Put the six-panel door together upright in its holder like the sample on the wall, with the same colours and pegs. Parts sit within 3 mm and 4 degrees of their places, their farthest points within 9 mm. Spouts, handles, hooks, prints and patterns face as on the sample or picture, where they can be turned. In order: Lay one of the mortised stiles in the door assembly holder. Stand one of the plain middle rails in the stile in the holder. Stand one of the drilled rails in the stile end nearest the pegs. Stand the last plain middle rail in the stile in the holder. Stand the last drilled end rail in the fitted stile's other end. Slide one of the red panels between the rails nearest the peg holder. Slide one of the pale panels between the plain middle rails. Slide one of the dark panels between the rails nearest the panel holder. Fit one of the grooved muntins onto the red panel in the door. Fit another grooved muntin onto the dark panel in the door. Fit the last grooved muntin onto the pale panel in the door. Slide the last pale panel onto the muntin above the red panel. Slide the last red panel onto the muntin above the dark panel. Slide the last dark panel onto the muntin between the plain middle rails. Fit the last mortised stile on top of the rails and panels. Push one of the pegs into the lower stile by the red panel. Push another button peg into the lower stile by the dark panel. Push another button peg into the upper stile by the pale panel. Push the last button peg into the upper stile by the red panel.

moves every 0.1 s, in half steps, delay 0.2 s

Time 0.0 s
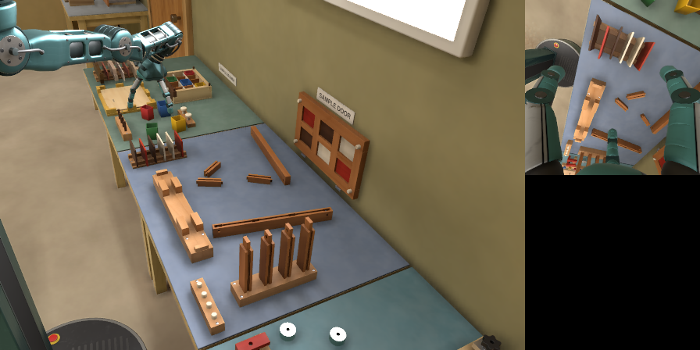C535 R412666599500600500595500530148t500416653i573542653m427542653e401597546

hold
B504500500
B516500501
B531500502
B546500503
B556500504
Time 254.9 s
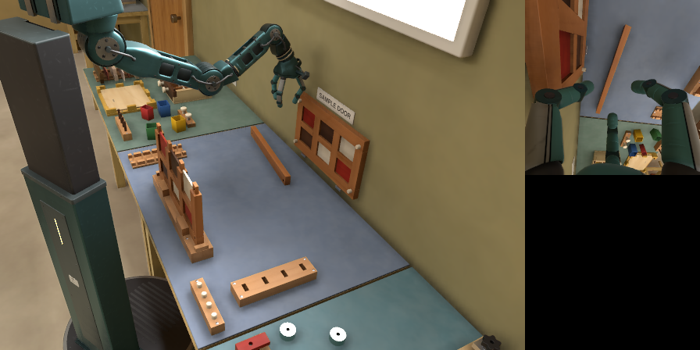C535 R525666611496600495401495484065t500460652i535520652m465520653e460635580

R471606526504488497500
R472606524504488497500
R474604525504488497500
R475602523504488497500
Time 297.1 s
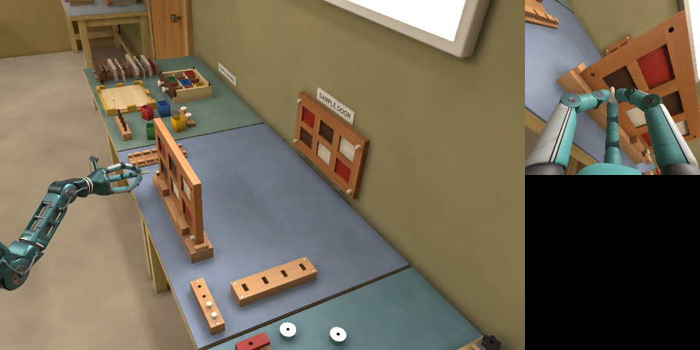C535 R403709549590501544538450422008t500487651i511506652m489506651e339719450

R500538540i469483474m531484475
R509534540i469483474m531484475
R519524534i469483474m531484475
R521512521i469483474m531484475
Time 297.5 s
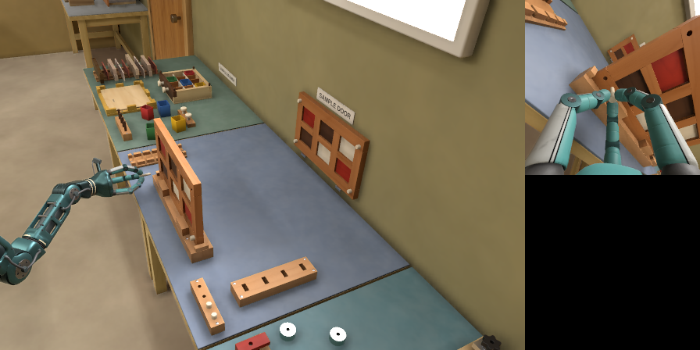C535 R403716555590500544538450422008t500487651i511506651m489506651e340718453

R514504512i469483474m531484475
R509500504i469483474m531484475
R505500503i469483474m531484475
R504500502i469483474m531484475
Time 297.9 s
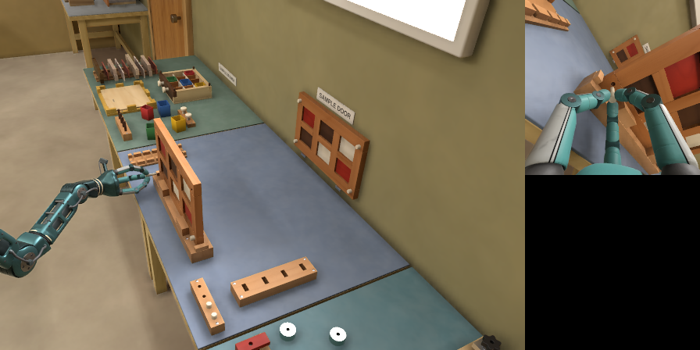C535 R406718560590501544538450422008t500487651i511506651m489506651e342716458

Ri469483474m531484475
Ri469483474m531484475
Ri469483474m531484475
R500500500i469483474m531484475
R504500502501502498500i469483474m531484475
R506500505502504496500i469483474m531484475
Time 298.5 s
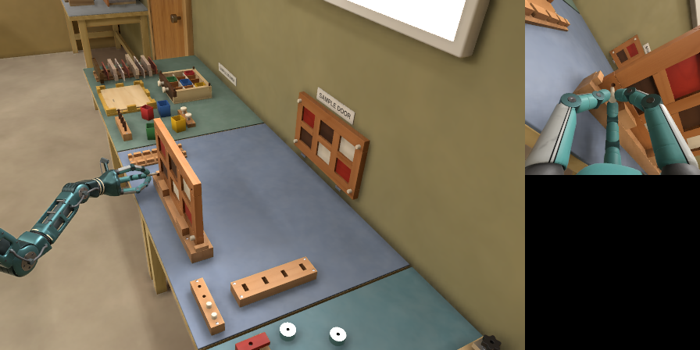C535 R407718560590501544538450422008t500487651i511506651m489506651e342716458

R509500509i469483474m531484475
R512500508i469483474m531484475
R518500509i469483474m531484475
R520500510i469483474m531484475
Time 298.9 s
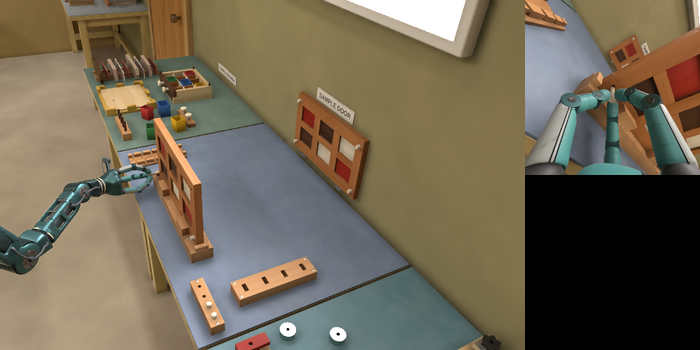C535 R408718561591499542536450421008t500487651i511506651m489506651e342715460

R523500512i469483474m531484475
R528500512m531484475
R531500513i469483475m531484476
R532500516i469483475m531484476
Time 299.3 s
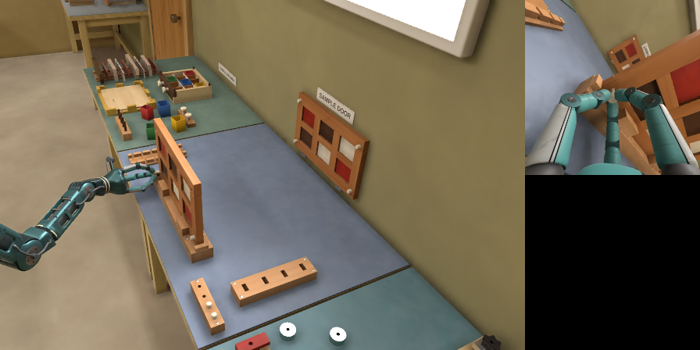C535 R411718563590499543536450421008t500487651i511506651m489506651e344714462

R525500513i469483475m531484476
Ri469483475m531484476
Ri469483475m531484476
Ri469483475m531484476
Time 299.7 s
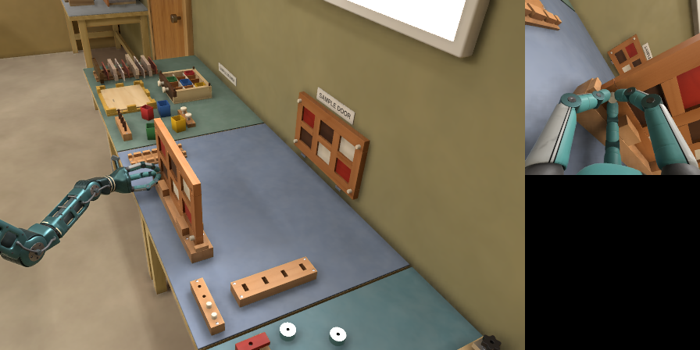C535 R415718564590499543536450421008t500487651i511506651m489506651e346712464

Ri469483475m531484476
Ri469483475m531484476
Ri469483475m531484476
Rt500516491i478488485m522489485
R505500503t500504498i494497497m506497497
R502502501t500499500i501500500m499500500
R498502499t500499500
R496500496t500498500i501501500m499501500
R487500491t500498500i501501500m499501500
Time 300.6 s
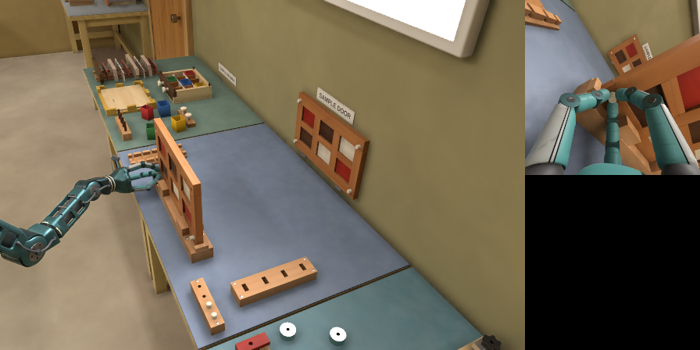C535 R415718564591499542536450421012t500486651i512507652m488507652e346712464

R479500485502502501500t500495500i504502500m495503500
R471500472503504504500t500495500i505503500
R475498456506508510500
R489494432511516519500t500498501m497502501
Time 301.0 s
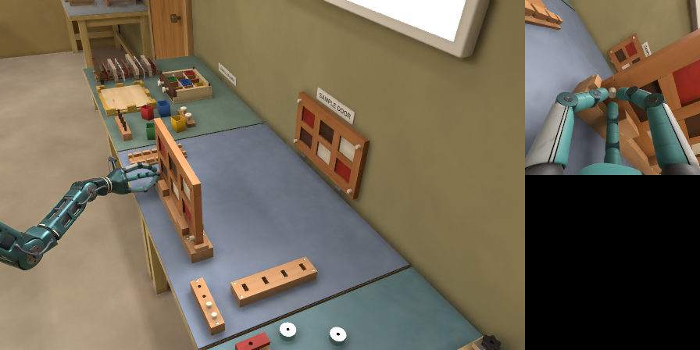C535 R412718562591499542536451421018t500482652i515509652m485508652e345714462

R507492414515524528500
R523490404518528531500
R536490402519530534500
R543490401521532535500
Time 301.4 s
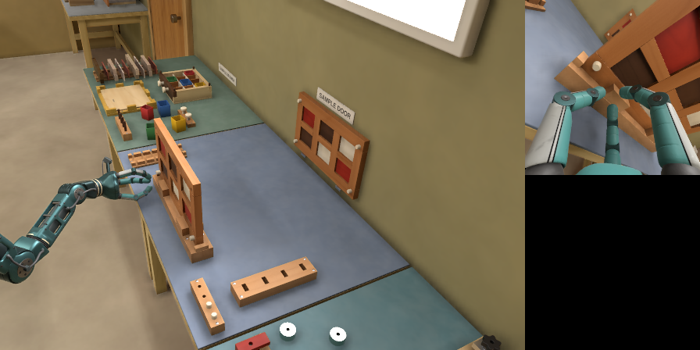C535 R410717547595510531532463413025t500479652i518510652m482511653e341718454

R545490402521532535500
R547490403520534532500
R547490405520534532500
R549490406520534532500
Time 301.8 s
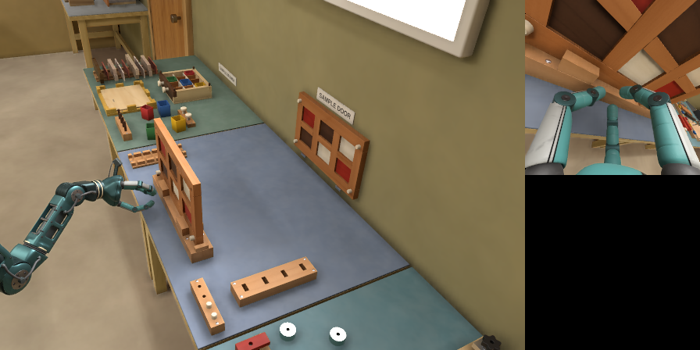C535 R419715526594530513519483403026t500479653i518511652m482511653e341720447

R552492405520532532500
R552490405521534530500
R552490405521534530500
R552490405520534532500
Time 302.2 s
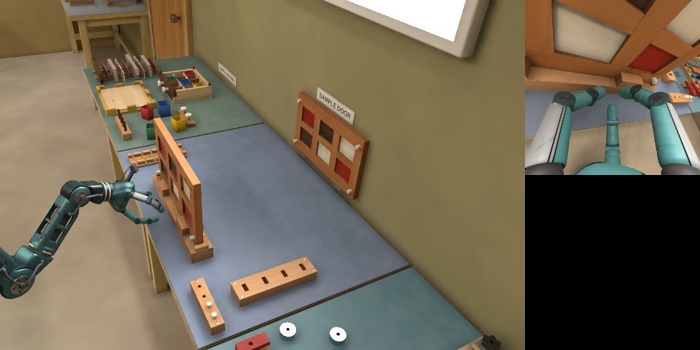C535 R429714506586551498498499400026t500479653i518511652m482511653e345720444

R553492403520534532500
R555490404519534530500
R555492404519534530500
R556492405519534530500
